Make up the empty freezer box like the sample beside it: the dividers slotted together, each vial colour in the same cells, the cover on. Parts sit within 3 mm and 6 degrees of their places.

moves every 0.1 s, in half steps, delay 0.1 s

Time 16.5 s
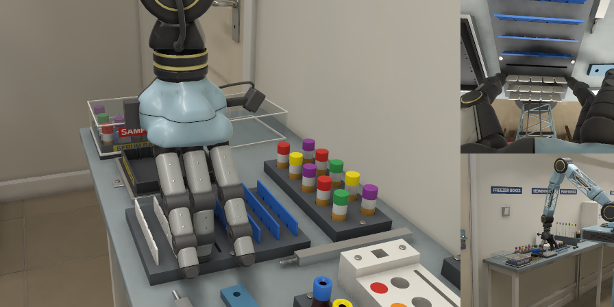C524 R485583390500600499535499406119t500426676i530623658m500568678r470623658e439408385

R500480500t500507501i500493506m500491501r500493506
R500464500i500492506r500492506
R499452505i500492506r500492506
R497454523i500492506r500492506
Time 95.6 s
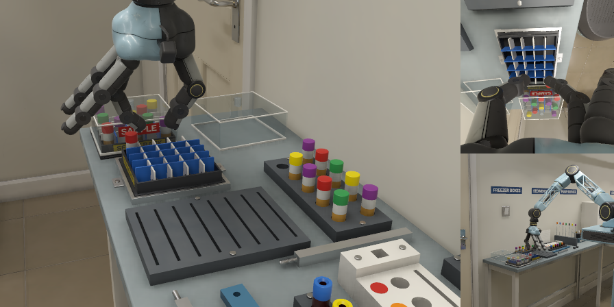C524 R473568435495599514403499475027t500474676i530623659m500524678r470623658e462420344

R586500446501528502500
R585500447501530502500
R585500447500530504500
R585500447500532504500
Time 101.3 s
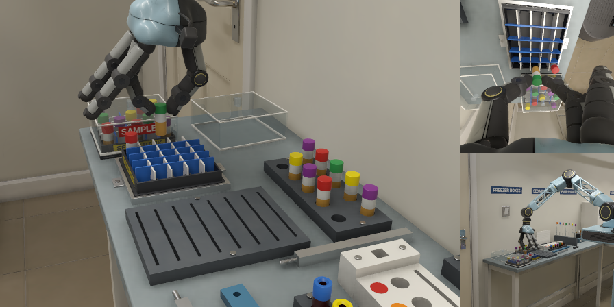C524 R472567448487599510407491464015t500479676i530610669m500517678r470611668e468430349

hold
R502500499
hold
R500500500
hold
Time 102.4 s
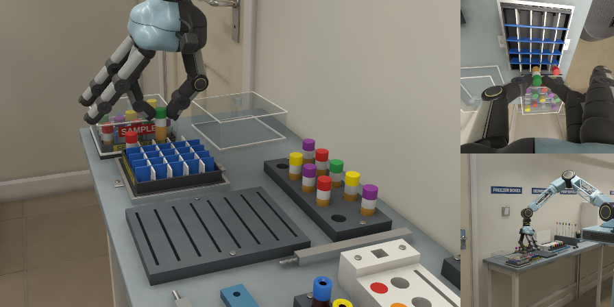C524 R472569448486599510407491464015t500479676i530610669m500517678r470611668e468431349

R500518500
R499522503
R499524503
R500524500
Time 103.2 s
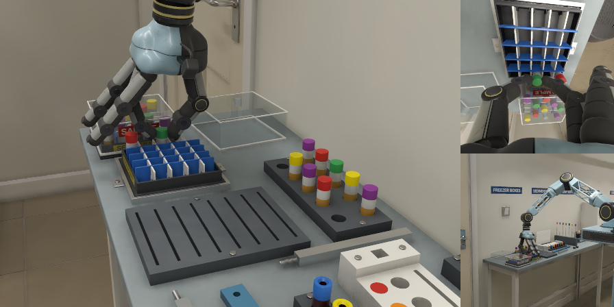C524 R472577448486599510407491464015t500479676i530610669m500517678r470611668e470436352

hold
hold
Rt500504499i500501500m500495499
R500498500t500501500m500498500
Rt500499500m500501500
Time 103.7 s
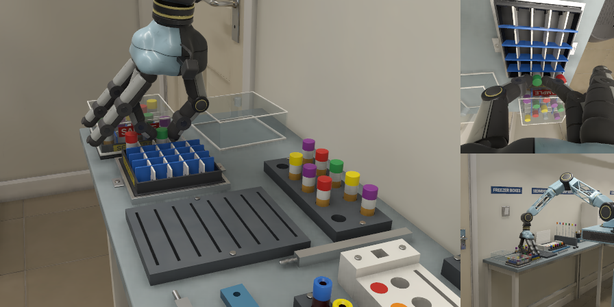C524 R472577448487599510407491464015t500479676i530610669m500518678r470611668e470435352

Ri500500501
Rt500499500i500501500
Rt500499500i500499501m500501500
Rt500497500m500503500
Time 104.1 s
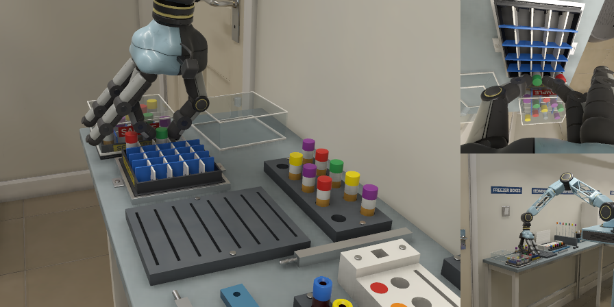C524 R472577448487599510407491464018t500478676i530610669m500519678r470611668e470435352

Rt500495500i500501499m500505500
Rt500496500i500504497r500503498
Ri500507495r500507494
Ri500511492r500510492
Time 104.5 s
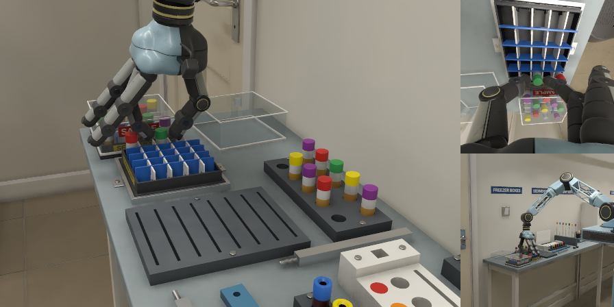C524 R472577448487599510407491464026t500474676i530609670m500523678r470612668e470435352

Rr500509492
Ri500509492r500509493
Ri500505495r500505496
R500496500i500505496r500508493
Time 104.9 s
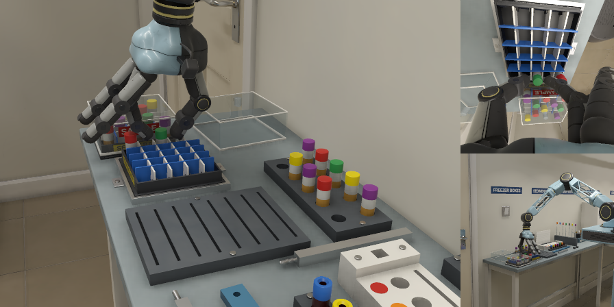C524 R472577448487599510407491464027t500473676i530618663m500524678r470617663e470435352

R500486500i500503497r500505496e499494494
R502474499i500507494e496488489
R511466491500502500500i500505496r500502498e494482481
R526464481500506500500e493482472
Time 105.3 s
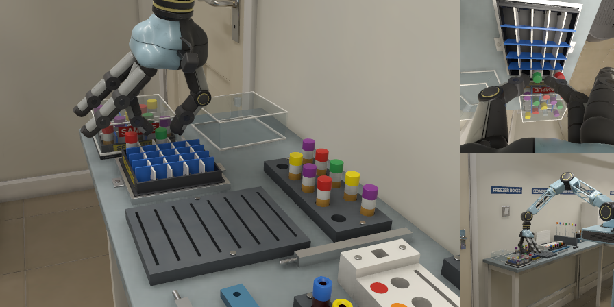C524 R472573448487599510407491464027t500473676i530620661m500524678r470623658e469433349

R550476467500514500500i500503497e498488460
R573490454500522500500e504498454
R584498445500528500500e504502451
R586500441500532500500
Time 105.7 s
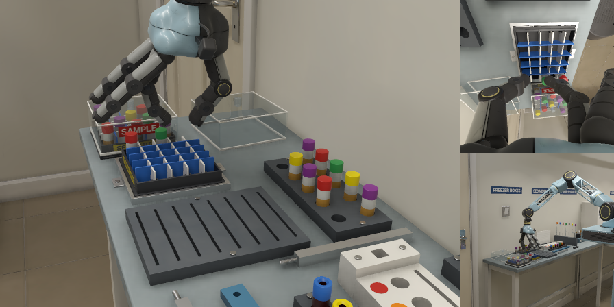C524 R485568440488599512403491476027t500473676i530624658m500524678r470624657e469432340

R590500439500538500500
R591500441500540500500
R589500442499540498500
R591500441499542498500
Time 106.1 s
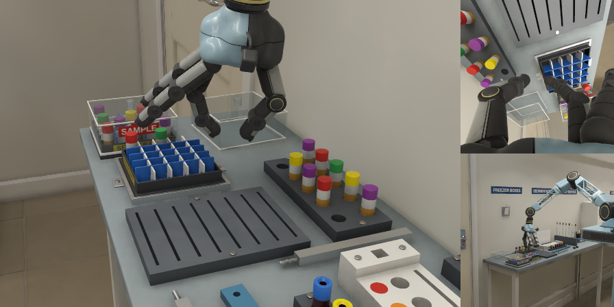C524 R502568429491599514400491501027t500473676i530624657m500524678r470624657e470432333

R589500442499542498500
R590500439499540498500
R589500442501536497500
R587500443500534500500e508522474
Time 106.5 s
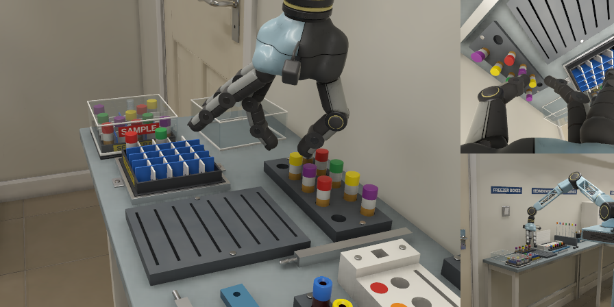C524 R525568414497599516407491535027t500473676i530624657m500524678r470624657e470434327

R584500445500530500500
R577504449499524498500
R555514464499516498500
R534528478499508498500
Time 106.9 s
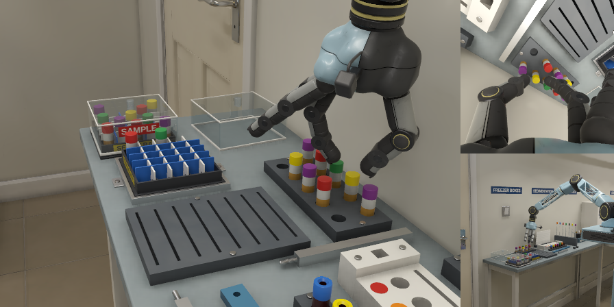C524 R542569403500599516416491554027t500473676i530624657m500524678r470624657e472440323

R517532490
R505528497
R498524501
R498520501
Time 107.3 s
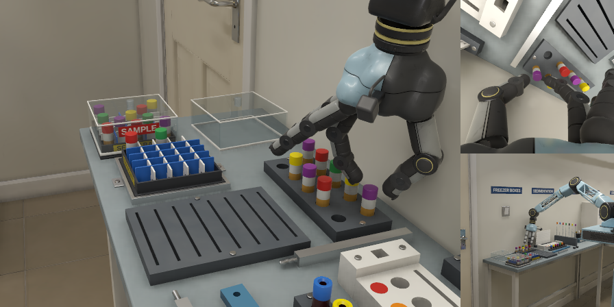C524 R546575401501599516417491555027t500473676i530624657m500524678r470624657e474444324

R500512500
hold
hold
hold
hold
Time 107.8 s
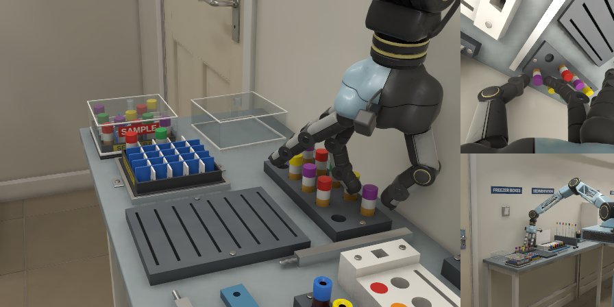C524 R546578401501599516417492555027t500473676i530624657m500524678r470624657e475445324

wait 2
Rt500504500m500496500
R498500501t500506500m500495500
Rm500495500
Rt500506500m500495500
Rt500503499i500499501m500496499r500499501
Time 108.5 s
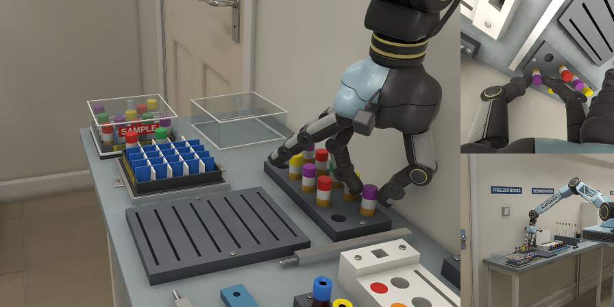C524 R545578401501599516417492555018t500478676i530624657m500520678r470624657e475445324

R500498500t500505498i500493506m500492497r500494505
R500488500r500493506
R500474500t500505498i500492506m500492497r500492506
R500454500i500492506r500492506
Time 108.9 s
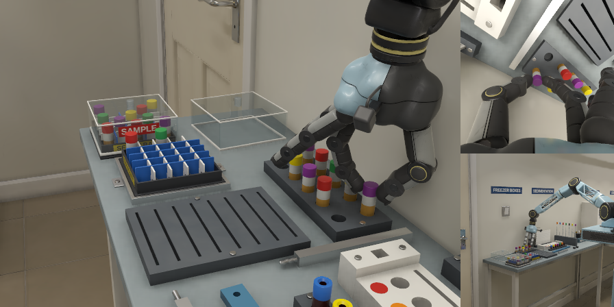C524 R546575401501599516417492555015t500480676i530618663m500518678r470618662e474443324

R498442501i500492506r500492506
R495440503i500492505r500492505
R489446509500498500500i500492505r500492505
R472466523501492502500i500493504r500493504
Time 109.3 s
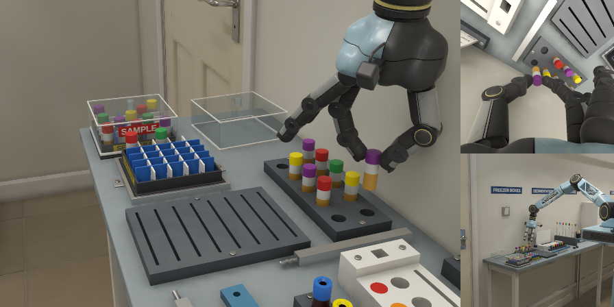C524 R545564401501599516417492555015t500480676i530609669m500518678r470609669e471437323

R454486540501484502500i500492504r500492504
R435498556500476500500e496490514
R424500564500470500500
R419500567500464500500
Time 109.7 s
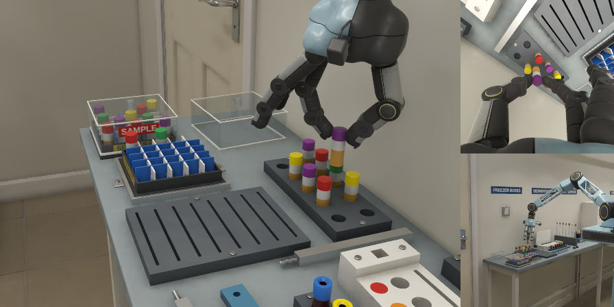C524 R531561413498599516409492540015t500480676i530600673m500518678r470601673e469432326

R420500569500458500500
R420500569501456502500
R417500568501456502500
R419500567500456500500
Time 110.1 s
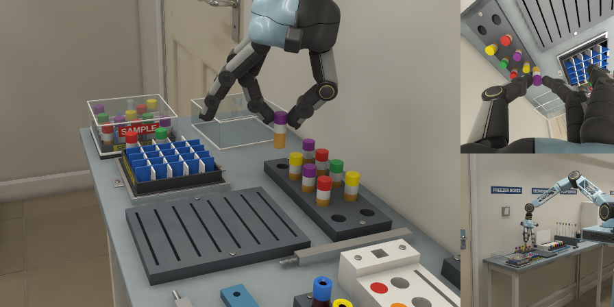C524 R513561428493599515401492508015t500480676i530600673m500518678r470600673e469431332

R420500569500456500500
R418500570501460502500e506512538
R422500568499464503500e505512541
R426498563500468500500e503506545
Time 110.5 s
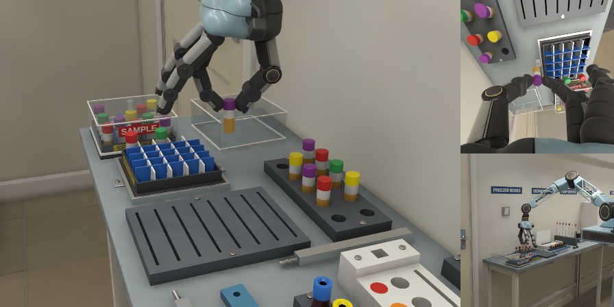C524 R495561443489599512403492478015t500480676i530600673m500518678r470600673e469432341

R432500558500474500500e499504542
R449510541501484502500
R470522524501492502500
R488528511
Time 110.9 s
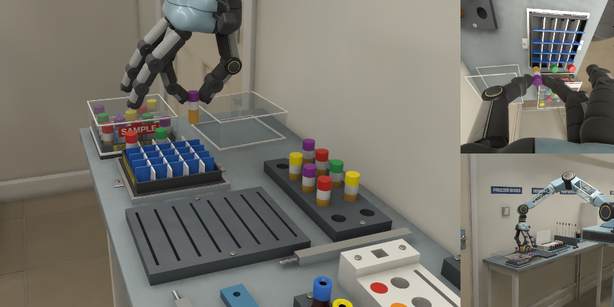C524 R484562452487599510407492465015t500480676i530600673m500518678r470600673e469433348

R498526504
R500514500
hold
hold
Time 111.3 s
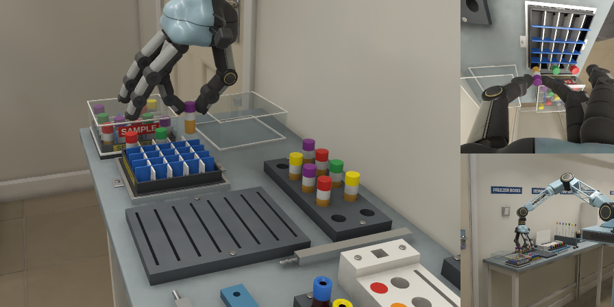C524 R483567453487599510407491464015t500480676i530600673m500518678r470600673e471436350

R500500500
hold
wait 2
R502504499
R502510499
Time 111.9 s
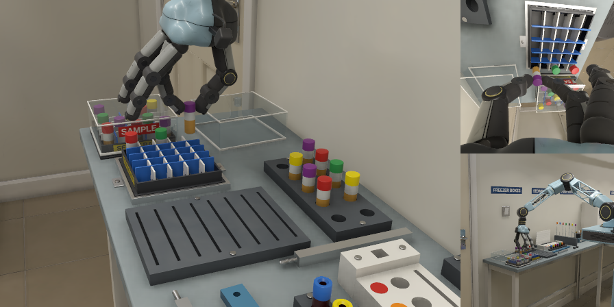C524 R483567453487599510407491464015t500480676i530600673m500518678r470600673e471436350

R502514499
R502514499
R500518500
R500522500
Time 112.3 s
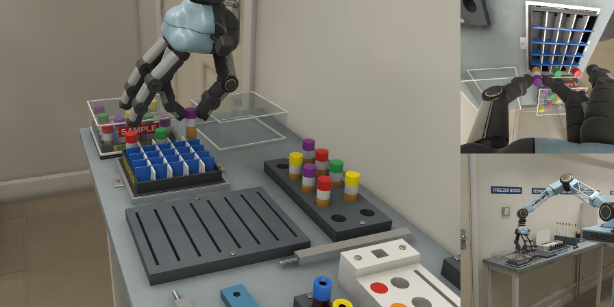C524 R484570453487599510407491464015t500480676i530600673m500518678r470600673e471438351

R500526500
R500526500
R499520498
R501514497499500498500
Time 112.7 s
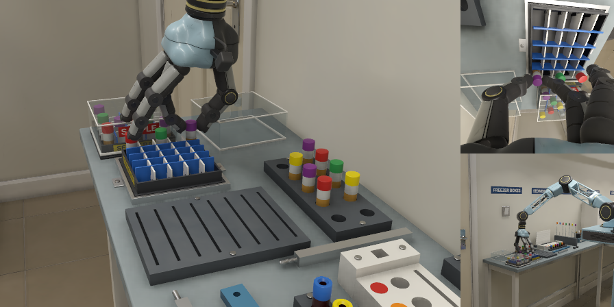C524 R484576453487599510407491464015t500480676i530600673m500518678r470600673e473441353

hold
hold
hold
Rt500502499m500496499
Rt500501500m500499500
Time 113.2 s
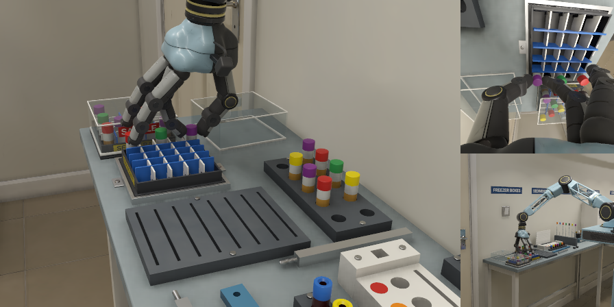C524 R484577452487599510407492464015t500480676i530600673m500518678r470600673e473441353

R498498501t500499500m500501500
hold
Rt500499500m500501500
Rt500498500m500501500
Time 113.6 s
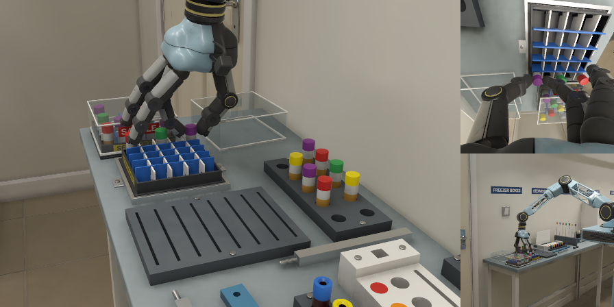C524 R483577452487599510407492464018t500479676i530600673m500520678r470600673e472441353

Rt500495500m500505500
Rm500504500
Ri500511494r500511494
Ri500517489r500517490
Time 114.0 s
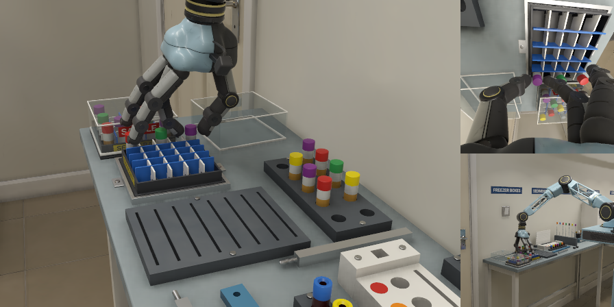C524 R483577452487599510407492464026t500475676i530600673m500524678r470601673e472441353

Ri500517489r500517489
hold
R500494500i500507495r500507494
R500482500i500506496r500506495
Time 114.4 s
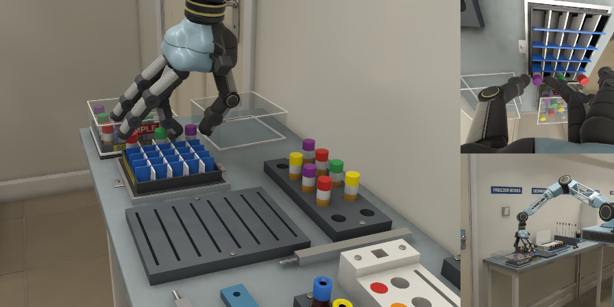C524 R483577452487599510407492464027t500474676i530617663m500524678r470618663e472441353

R504470495500502500500i500505496r500505496
R514462488500504500500i500503497
R530466476500510500500
R547482461499520498500e500488463
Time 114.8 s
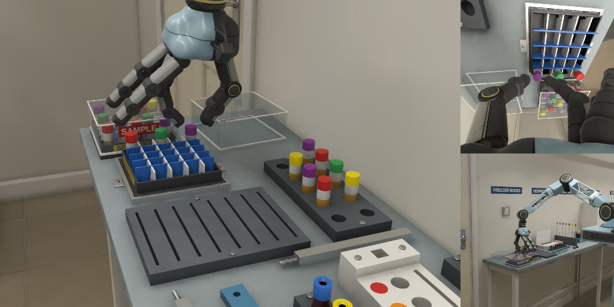C524 R486570451488599510406492466027t500474676i530623658m500524678r470624657e471436349

R564494447501530497500i500501499e499488459
R575500438500540496500e494482462
R578500435499546494500r500501500
R578500435500550493500
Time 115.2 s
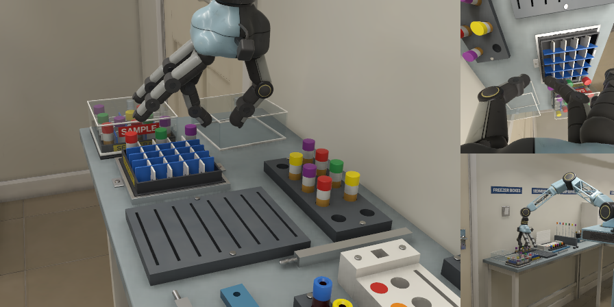C524 R500568439493599513401494491027t500474676i530624657m500524678r470624657e470433341

R579500434500550493500
R579498434500548496500
R574500439500542496500
R566502446500532496500
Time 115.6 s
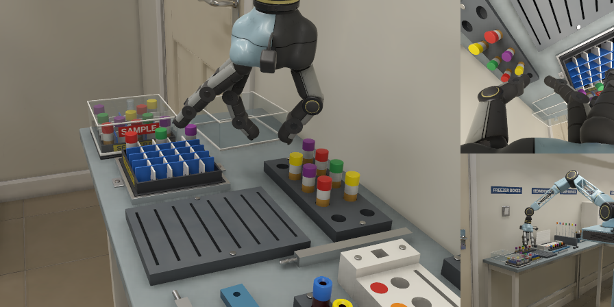C524 R516568426501599514403498524027t500474676i530624657m500524678r470624658e468430337

R548510459498522497500
R532524475
R515532489499504498500
R504530495
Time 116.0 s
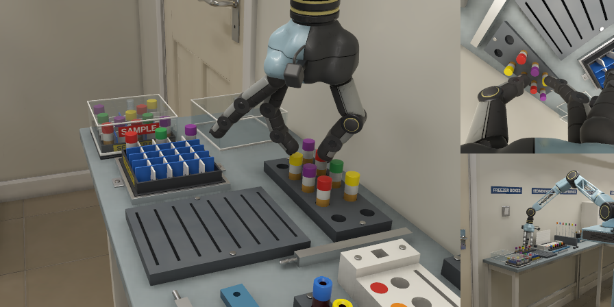C524 R527571417505599513409499541027t500474676i530624657m500524678r470624658e469431335

R500524500
R498520501
R500514500
R500506500
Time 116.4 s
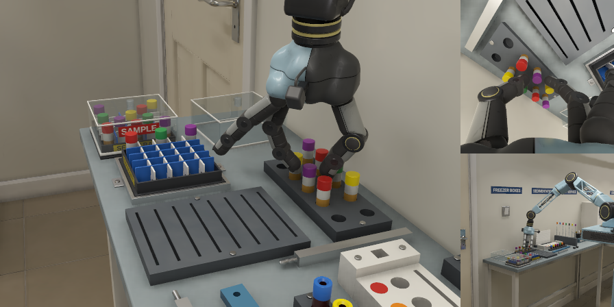C524 R528577417506599513409500542027t500474676i530624657m500524678r470624658e471434337

R500502500
hold
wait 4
Rt500504500m500496500
R499498498t500505500m500495500
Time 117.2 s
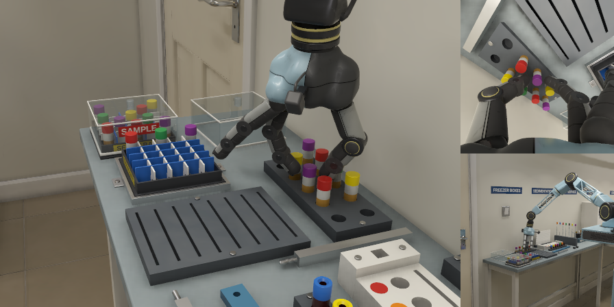C524 R528578417506599513409500542026t500474676i530624657m500524678r470624658e471435337

Rt500505500m500495500
Rt500505500m500495500
Rt500502499m500497499
R500498500t500504498i500497503m500493497r500498502
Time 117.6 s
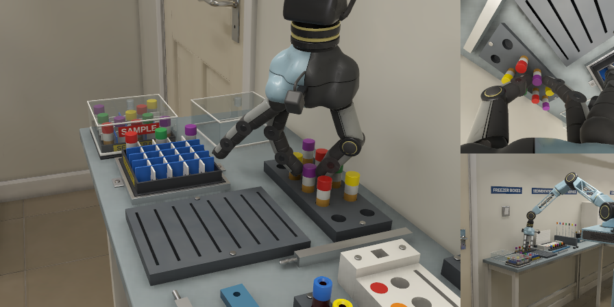C524 R528578417506599513409500542017t500479676i530624657m500519678r470624658e471434337

R500490500t500504498i500494505m500492497r500494505e499500491
R500476500t500505499i500492506r500491507
R500458500i500492506r500491507
R498444501i500492506r500492506
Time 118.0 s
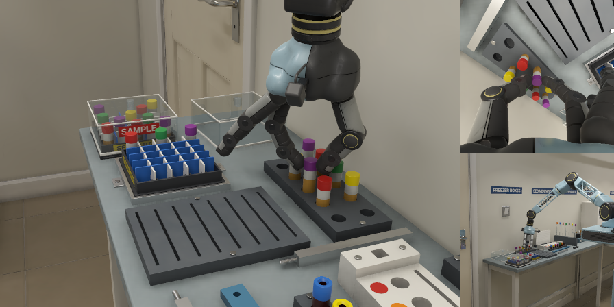C524 R528572417506599513409500542015t500479676i530617663m500518678r470616664e469432335

R497440502i500493505r500492505
R490444503500498500500i500492505r500493504
R469464511500492500500i500492505r500495503
R449484520500486500500i500493504r500494504
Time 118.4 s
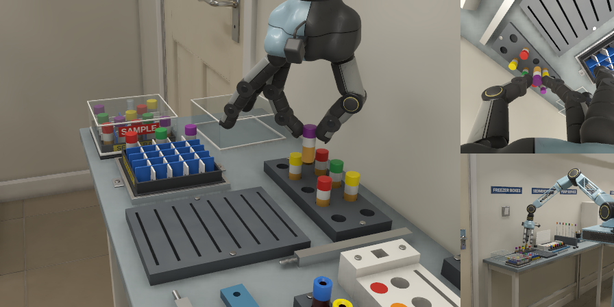C524 R524561418506599513408501539015t500480676i530608669m500518678r470607670e465424333

R429496529501476502500i500494504r500493504
R416498534501468502500i500495503r500496502
R407500535500462500500
R405500539500458500500r500499500
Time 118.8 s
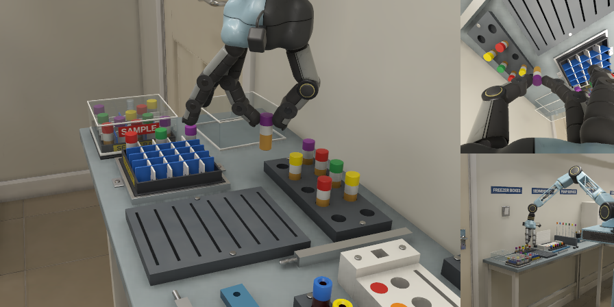C524 R509561424503599514402500522015t500480676i530602673m500518678r470601673e463421334

R405500539498458501500
R405500536499456503500e500498507
R404500537501458502500e502502508
R408500537501462502500
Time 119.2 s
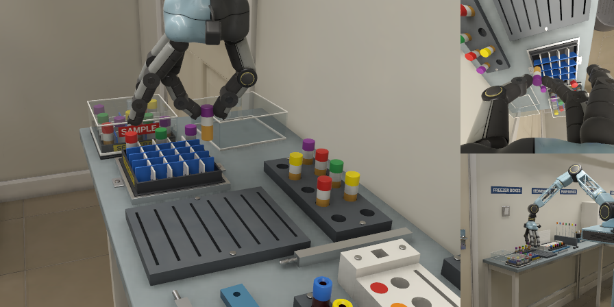C524 R486561433499599514401501485015t500480676i530601673m500518678r470600673e461418338

R414500535500468500500
R425502529500476500500
R446512522499484503500
R468522512499492503500
